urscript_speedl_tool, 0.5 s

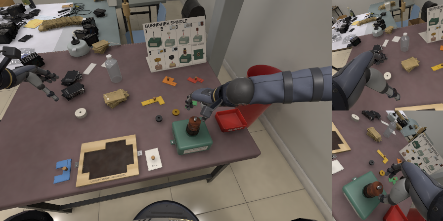R 119 486 353, 0 100 0, -60 0 80, 56, tips 15 11 124, 24 82 126, 6 82 125, -10 40 66, -21 39 59. L -408 403 408, 39 91 17, 41 0 -91, 96, tips 15 12 123, 21 -106 124, 4 -106 125, -13 -107 122, -28 -104 102. Base. Head 2 53. Camera 712, 0 80 60, 100 0 0

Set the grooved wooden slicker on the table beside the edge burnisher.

speedl(in_tool([0.002, -0.009, 0.100, 0.00, 0.00, 0.00]), a=5) # right
rq_move(131) # right
set_thumb([0.000, 0.014, 0.000]) # right
set_index([0.001, -0.012, 0.001]) # right
set_middle([0.000, -0.013, 0.001]) # right
set_ring([0.000, 0.000, 0.000]) # right
set_little([0.000, 0.000, 0.000]) # right
speedl(in_tool([0.000, 0.000, 0.000, 0.00, 0.00, 0.00]), a=5) # left
rq_move(0) # left
set_thumb([0.000, 0.000, 0.000]) # left
set_index([0.000, 0.000, 0.000]) # left
set_middle([0.000, 0.000, 0.000]) # left
set_ring([0.000, 0.000, 0.000]) # left
set_little([0.000, 0.000, 0.000]) # left
set_base([0.000, 0.000, 0.000])
set_head([0.00, 0.00])
